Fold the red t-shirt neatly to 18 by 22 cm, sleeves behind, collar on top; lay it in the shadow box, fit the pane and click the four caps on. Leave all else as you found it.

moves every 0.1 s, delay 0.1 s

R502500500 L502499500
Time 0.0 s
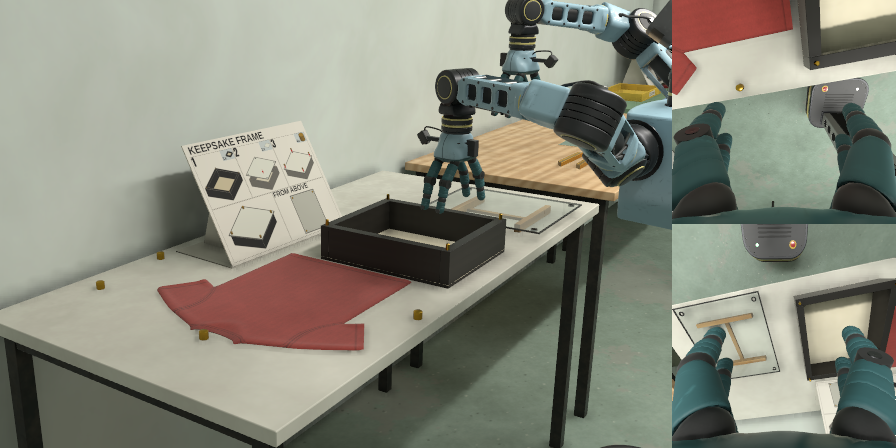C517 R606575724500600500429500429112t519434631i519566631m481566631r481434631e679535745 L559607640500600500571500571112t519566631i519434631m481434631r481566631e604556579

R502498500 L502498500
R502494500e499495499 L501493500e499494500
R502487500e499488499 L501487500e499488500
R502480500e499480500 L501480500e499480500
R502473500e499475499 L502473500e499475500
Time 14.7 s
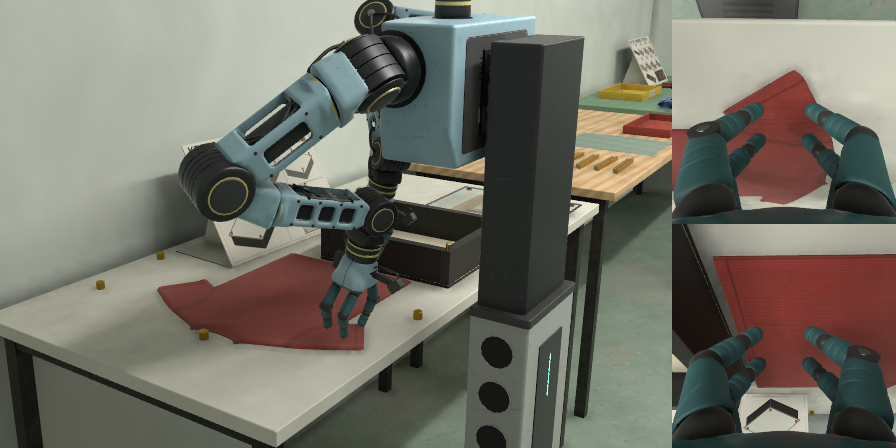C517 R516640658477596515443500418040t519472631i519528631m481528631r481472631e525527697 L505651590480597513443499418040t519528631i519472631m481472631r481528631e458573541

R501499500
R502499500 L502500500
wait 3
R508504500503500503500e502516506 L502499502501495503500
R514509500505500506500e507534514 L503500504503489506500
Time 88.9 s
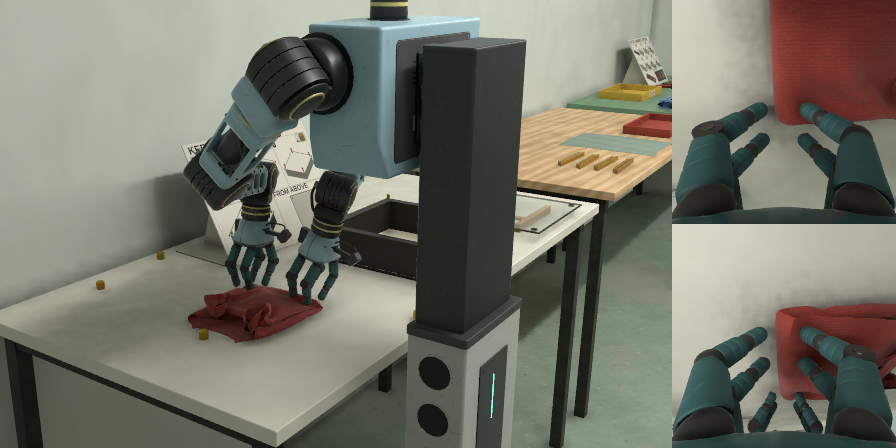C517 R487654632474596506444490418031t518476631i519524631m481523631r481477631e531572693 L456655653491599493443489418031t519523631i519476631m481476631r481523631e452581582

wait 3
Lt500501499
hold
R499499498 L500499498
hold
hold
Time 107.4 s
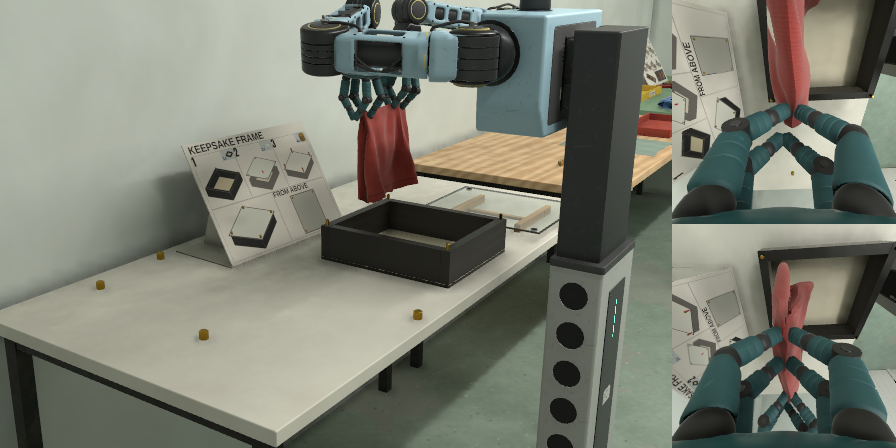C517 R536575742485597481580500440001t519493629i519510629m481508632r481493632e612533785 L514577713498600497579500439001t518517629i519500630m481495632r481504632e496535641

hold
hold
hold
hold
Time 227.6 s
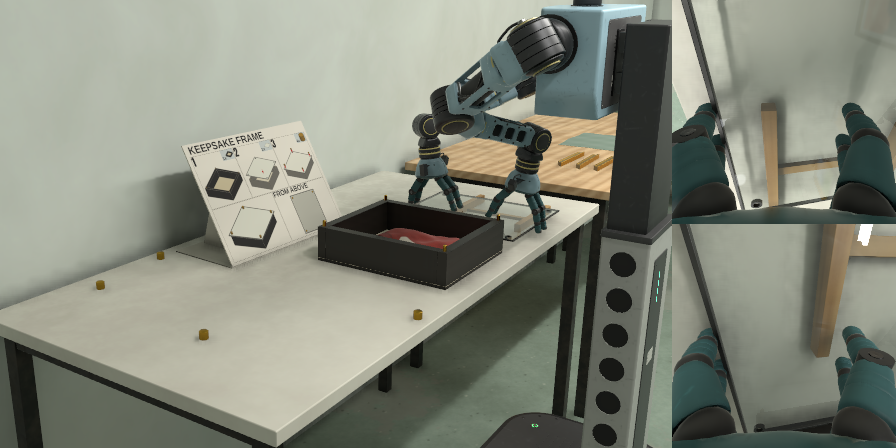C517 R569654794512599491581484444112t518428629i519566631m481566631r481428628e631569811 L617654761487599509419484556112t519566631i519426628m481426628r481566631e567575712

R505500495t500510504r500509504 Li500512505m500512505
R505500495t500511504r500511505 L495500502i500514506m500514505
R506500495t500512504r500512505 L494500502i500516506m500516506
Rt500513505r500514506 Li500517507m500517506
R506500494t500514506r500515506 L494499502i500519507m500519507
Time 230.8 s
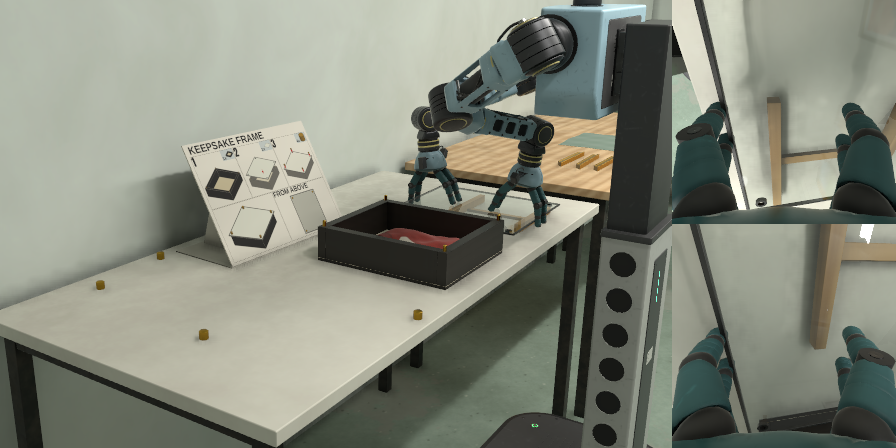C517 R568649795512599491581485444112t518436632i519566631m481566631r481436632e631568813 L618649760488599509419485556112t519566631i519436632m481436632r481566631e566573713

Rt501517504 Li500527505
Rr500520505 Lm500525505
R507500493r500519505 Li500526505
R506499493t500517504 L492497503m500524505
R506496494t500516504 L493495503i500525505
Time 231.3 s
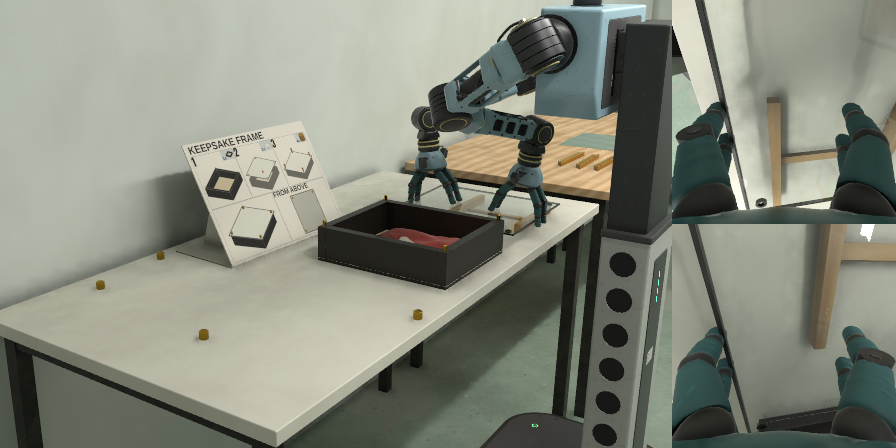C517 R568649795512599491581485444112t519435631i519566631m481566631r481435631e631567813 L618649760488599509419485556112t519566631i519436632m481436632r481566631e566573713

R506494494 L493492503m500523506
R506492494r500519505 L493490503i500524505
R506490494 L493489503m500522505
R506488493t500515505 L492488503i500523505
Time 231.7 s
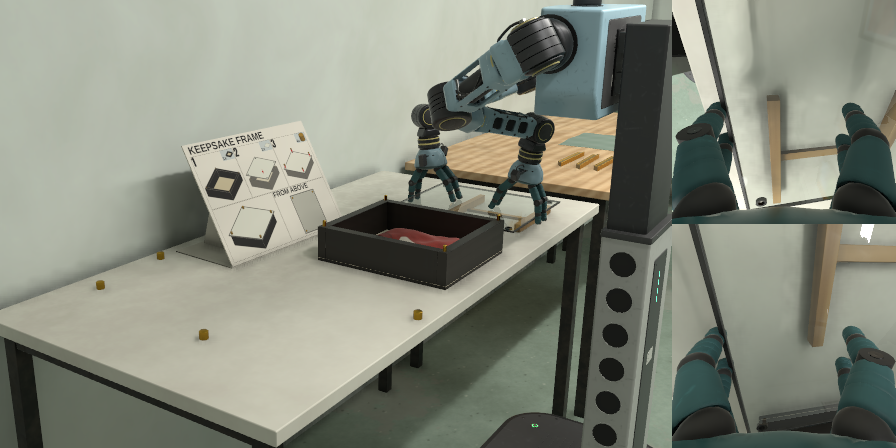C517 R568647795512599491581485444112t519435631i519566631m481566631r481435631e632567814 L618647760488599509419485556112t519566631i519436632m481436632r481566631e565573713

R506487493 L492486503m500522505
R506486494r500518505 L493485503i500522505m500521505
R506486494t499515504 L493485503i500522505
R506486494 L493485503m500521505
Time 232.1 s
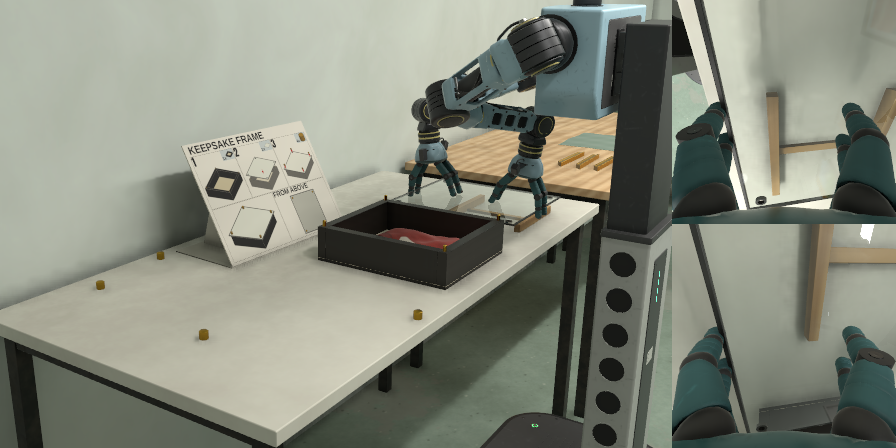C517 R568643795512599491581485444112t519434632i519566631m481566631r481434631e633565815 L618643760488599509419485556112t519566631i519436632m481436632r481566631e564571713

R506486494 L493485503i500521505m500520505
R506486494t500515504 L493485503m500520504
R506486494 L493484503i500521505m500520504
R505486494 L493485503i500521505
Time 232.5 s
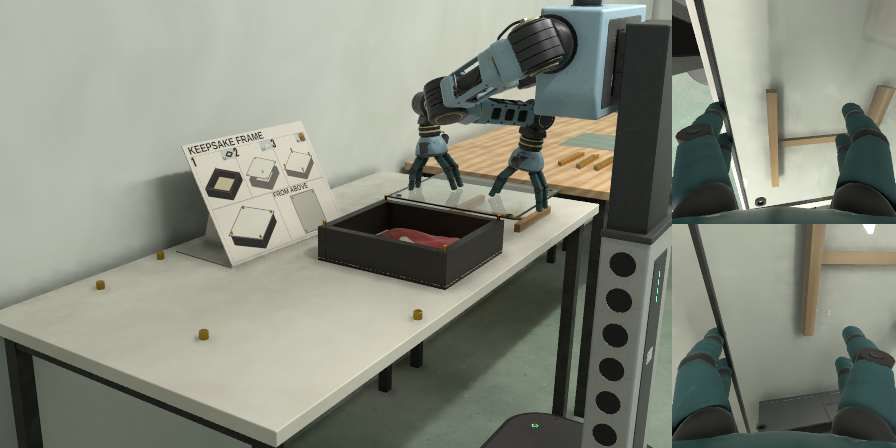C517 R568639795512599491581485444112t518434631i519566631m481566631r481434631e633564816 L618639760488599509419485556112t519566631i519435632m481435632r481566631e563570713

R505487494 L493485503i500521505m500520505
R506488494 L494486503i500521505m500520505
R506488493 L494487503
R506489493t500514504 L494488503i500521505
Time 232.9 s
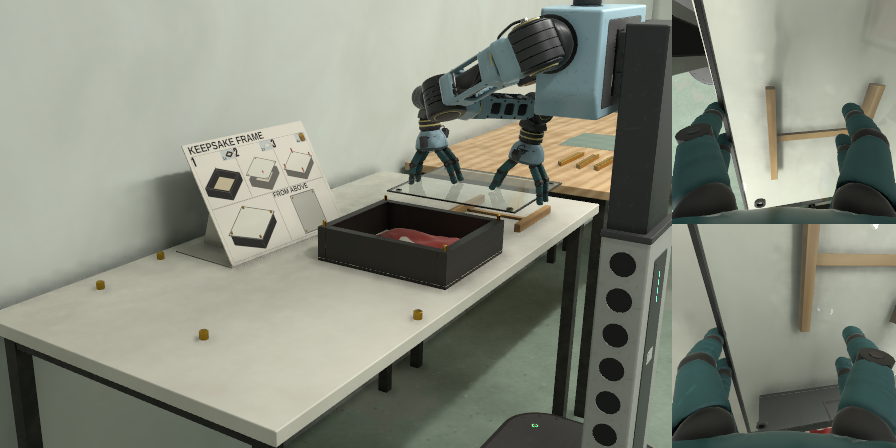C517 R568634795512599491581485444112t518435631i519566631m481566631r481434631e634562817 L618634760488599509419485556112t519566631i519434631m481434631r481566631e562568714

R505490494 L494489503i500521505m500520505
R505492494 L493491503i500521505m500520505
R505494494r500518504 L493493503
R506496494t501514504
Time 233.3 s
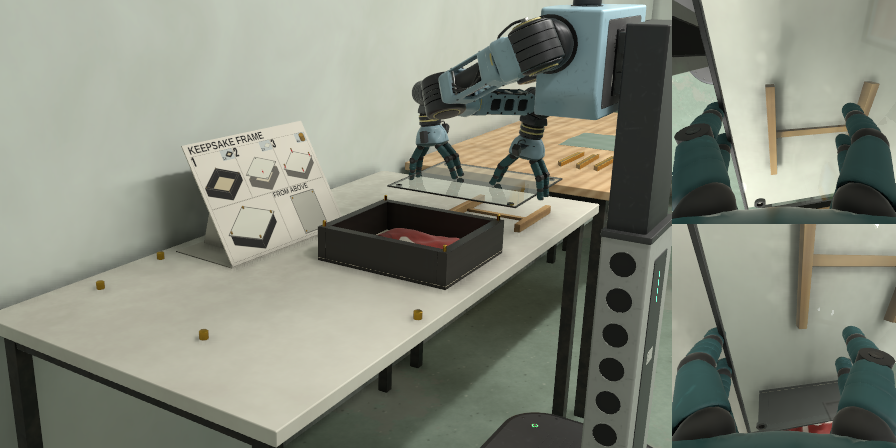C517 R568631795512599491581485444112t518434631i519566631m481566631r481434631e634561818 L618632760488599509419485556112t519566631i519434631m481434631r481566631e562567714

Lm500520505
Rr500518505
hold
R505500494
hold
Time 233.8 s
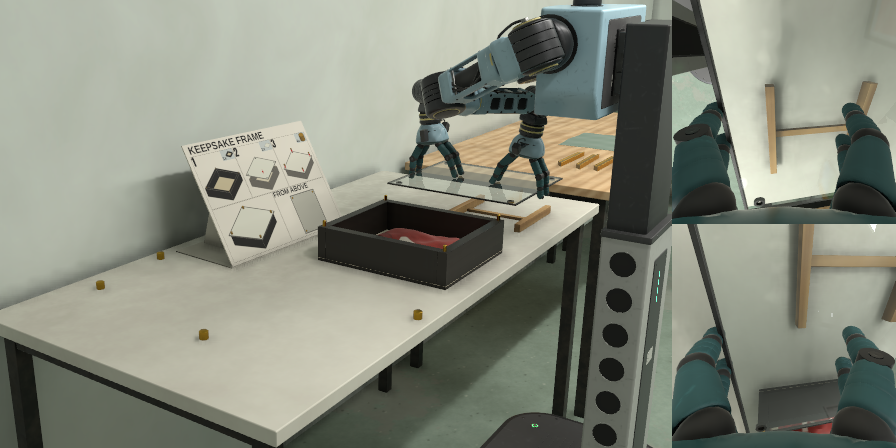C517 R568631795513599491581485444112t519434631i519566631m481566631r481434631e634561818 L618631760487599509419485556112t519566631i519433631m481434631r481566631e562567714

Rt500514504
Lm500521506
hold
Rt499515504 Li500522506 B500503500
B500510500
B500521500
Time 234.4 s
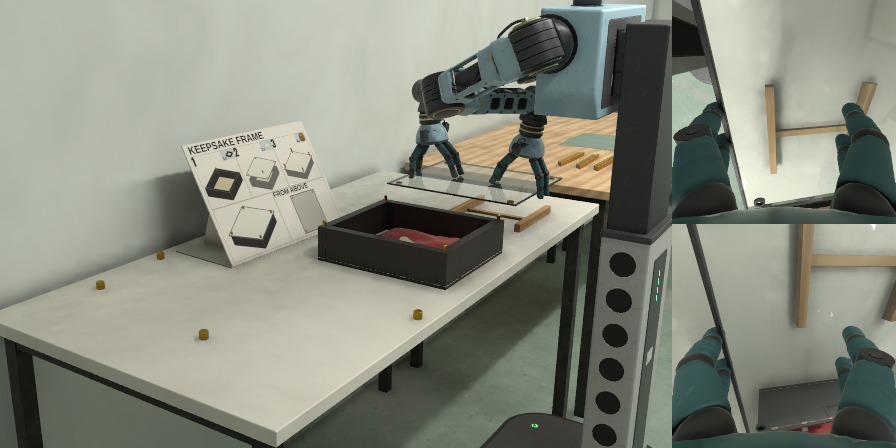C517 R568631794512599491581485444112t518434631i519566631m481566631r481434631e633561817 L617631760487599508419485556112t519566631i519433631m481433631r481566631e561567713

Rt500514505 Li500523506 B500533500
Rr500519506 Lm500522506 B500544500
B500553500
Li500524506 B500560500
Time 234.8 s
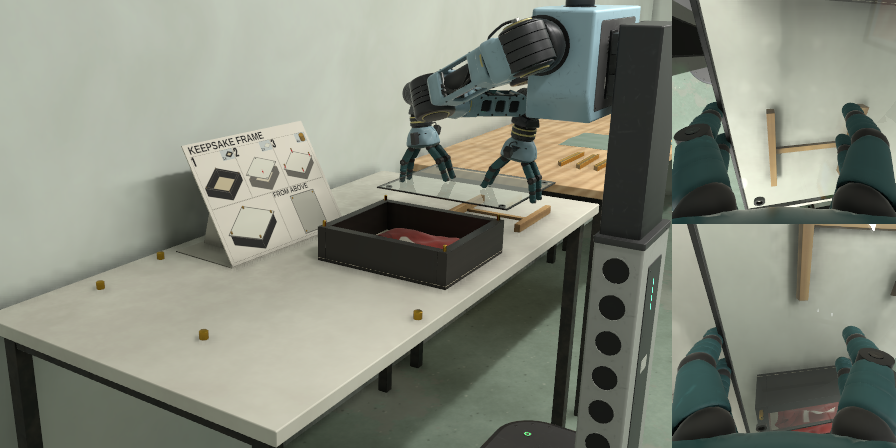C517 R557631779513599491581485444112t518433631i519566631m481566631r481433631e623561802 L607631745487599509419485556112t519566631i519433631m481433631r481566631e550567698

B500564500
Lm500523506 B500567500
Rt500515504 B501568500
B501567500
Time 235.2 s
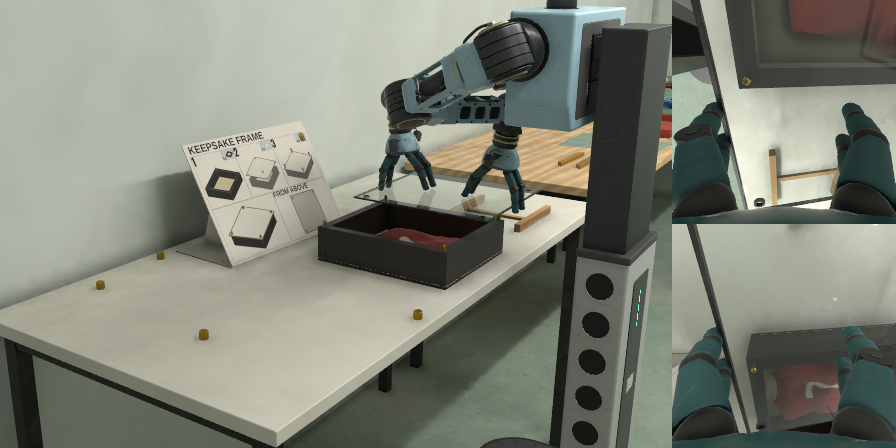C517 R542631756512599491581485444112t518434631i519566631m481566631r481433631e607561780 L591631722487599509419485556112t519566631i519433631m481433631r481566631e535567676

Rr500520505 B500564500
L494499503i500525506 B500559500
B500552500
Lm500524506 B500542500
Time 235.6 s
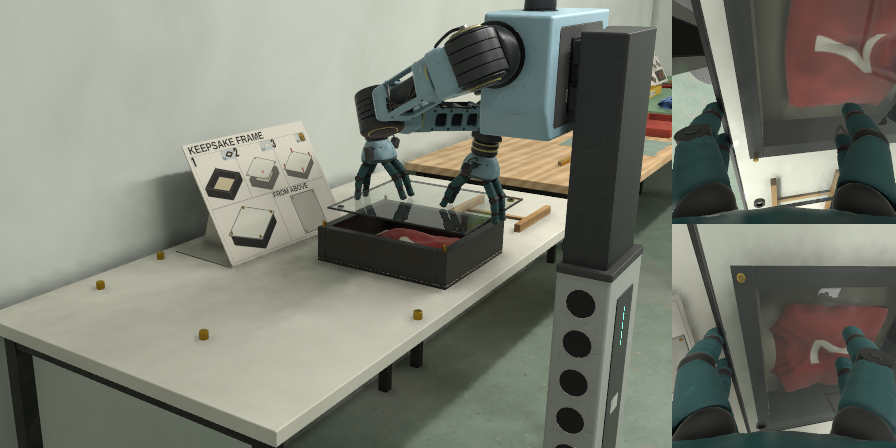C517 R527631735513599491581485444112t518434631i519566631m481566631r481434631e593561759 L576631701488599509419485556112t519566631i519433631m481433631r481566631e521567655

B500532500
B500521500
hold
hold
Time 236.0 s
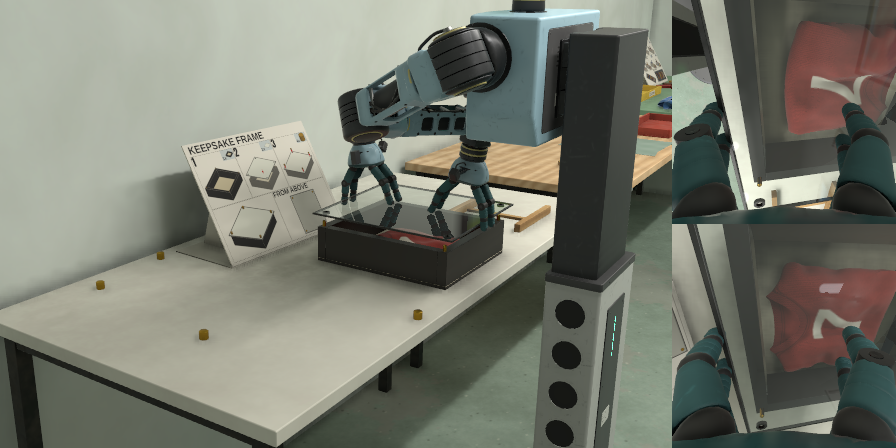C517 R521631727513599491581485444112t518434631i519566631m481566631r481434631e587561751 L571631692488599509419485556112t519566631i519433631m481433631r481566631e515567647

Li500526506
hold
Lm500524506
Rt501513504
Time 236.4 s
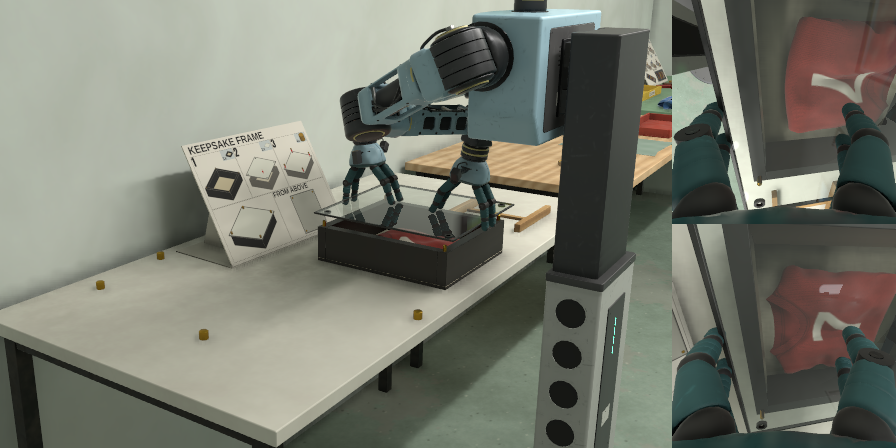C517 R522631728512599491581485444112t518434631i519566631m481566631r481434631e588561751 L572631694487599509419485556112t519566631i519434631m481433631r481566631e515567647

Rr500519504
Lm500525505
hold
Rt500514504
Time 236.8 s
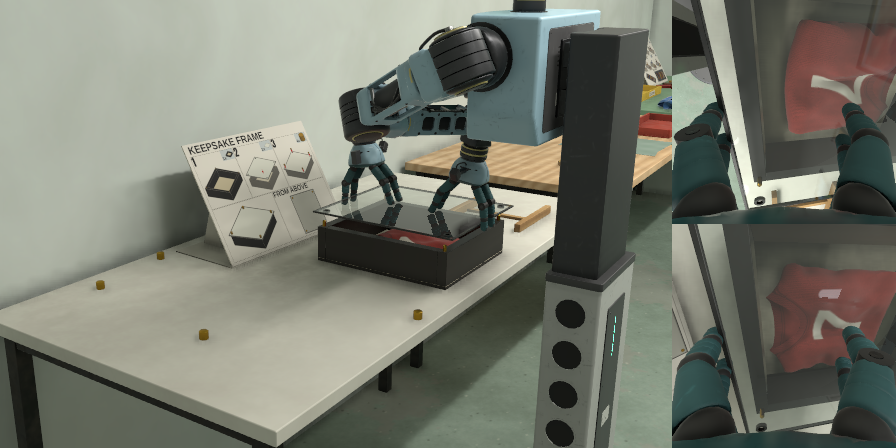C517 R522631728512599491581485444112t519434631i519566631m481566631r481434631e587561751 L572631693488599509419485556112t519566631i519434631m481435631r481566631e515567647

Rr500519505 Li500525505
Lm500523505
Rt499514504
Li500524505m500522505
